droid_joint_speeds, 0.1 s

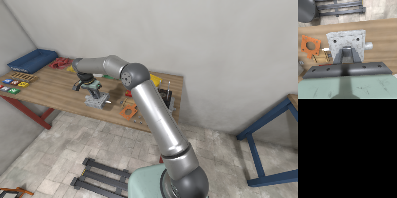R joints -19 52 33 62 -27 72 75, 577 386 129, 1 0 -100, 42 91 0, 28. Torso joints 470. Head -10 48. Camera 11 137 679, 65 -11 -75, -17 -99 0

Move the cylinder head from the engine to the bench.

[-0.02, 0.16, -0.10, 0.15, -0.04, -0.31, 0.05, 1.00, 0.000, 0.00, 0.00]
